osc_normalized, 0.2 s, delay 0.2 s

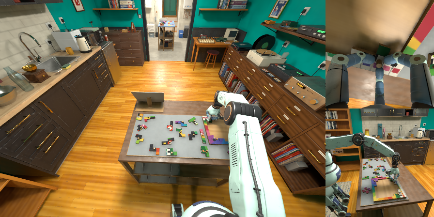R 646 -174 830, -1 1 -100, 20 98 1, 21, tips 0 -20 133, 15 9 132, -16 9 132. Base. Camera 50 212 1563, 70 2 -72, 3 -100 0

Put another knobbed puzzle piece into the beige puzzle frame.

[0.000, 0.000, 0.101, 0.000, 0.000, 0.000, 0.64, 0.000, 0.000, 0.000, 0.000, 0.000, 0.000, 0.000, 0.000, 0.000, 0.000, 0.000, 0.000]
